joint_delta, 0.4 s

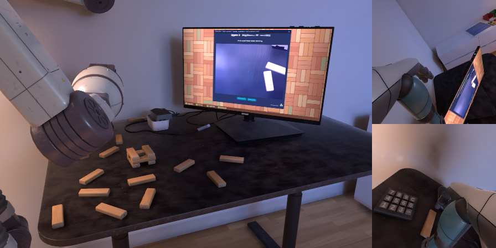R joints 34 20 -68 106 37 -61 -8, 401 182 37, -1 -1 -100, 23 97 -1, 58, tips 22 4 153, 21 111 155, 9 55 93. L joints 81 13 -38 83 32 -106 36, 814 33 599, 0 0 -100, -100 0 0, 119, tips 21 14 152, 30 -130 154, 6 -130 154. Torso joints 567. Camera 142 -918 424, 47 82 -32, 86 -50 -1

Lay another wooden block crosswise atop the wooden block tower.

R497495499500486498508499t500500500i500501500m500500500 Lt500500500i500500500m500500500
